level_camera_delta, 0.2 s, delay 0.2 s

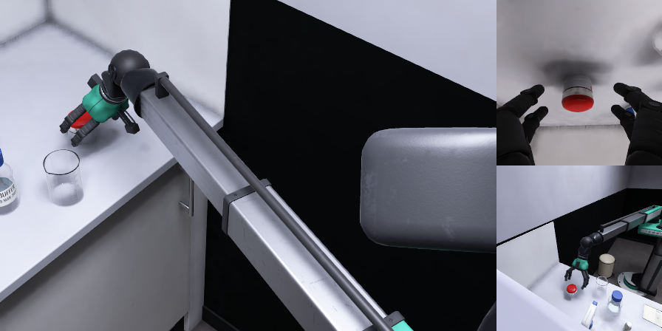R -273 1018 1137, -42 85 33, -62 0 -79, 100, tips 18 -58 147, 18 58 147, -18 58 147, -18 -58 147. Camera 1987, 5 70 71, 100 -7 0

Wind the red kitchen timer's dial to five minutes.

R479508519496500494474t500513500i500486500m500486500r500514500
